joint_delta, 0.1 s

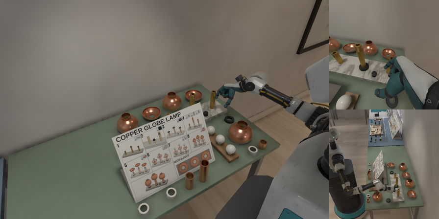R joints 10 60 93 68 -53 33, 519 -480 150, 20 47 -86, 93 -37 1, 47, tips 15 5 124, 15 89 125, 6 44 74, -10 40 66, -21 39 59. Torso joints 340. Base. Camera 51 350 857, 58 -51 -64, -69 -72 -5

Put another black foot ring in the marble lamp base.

R412535449588598423501t500500500i500500500m500500499l500500499
